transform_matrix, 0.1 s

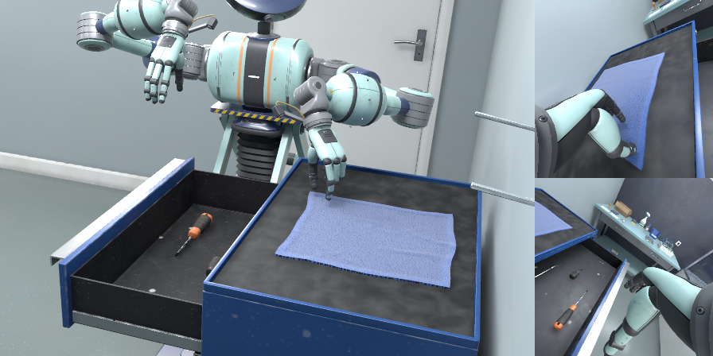R 516 -88 342, 0 0 -100, 100 0 0, 96, tips 15 -12 123, 21 106 124, 4 106 125, -13 107 122. L 605 321 194, 0 1 -100, -72 -70 0, 28, tips 15 -17 125, 15 -76 126, 6 -44 74, -10 -40 66. Camera 1979 574 779, -89 -25 -38, -29 96 6
right matrix: 0.001 1.000 0.000 0.516 1.000 -0.001 -0.002 -0.088 -0.002 0.000 -1.000 0.342; gripper: 0.096; thumb: 0.015 -0.012 0.123; index: 0.021 0.106 0.124; middle: 0.004 0.106 0.125; ring: -0.013 0.107 0.122
left matrix: 0.699 -0.715 -0.001 0.605 -0.715 -0.699 0.007 0.321 -0.006 -0.005 -1.000 0.194; gripper: 0.028; thumb: 0.015 -0.017 0.125; index: 0.015 -0.076 0.126; middle: 0.006 -0.044 0.074; ring: -0.010 -0.040 0.066

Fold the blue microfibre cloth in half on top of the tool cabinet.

right matrix: 0.001 1.000 0.000 0.517 1.000 -0.001 -0.002 -0.088 -0.002 0.000 -1.000 0.342
left matrix: 0.699 -0.715 0.001 0.605 -0.715 -0.699 0.007 0.320 -0.005 -0.006 -1.000 0.190; index: 0.015 -0.077 0.126; ring: -0.010 -0.041 0.066
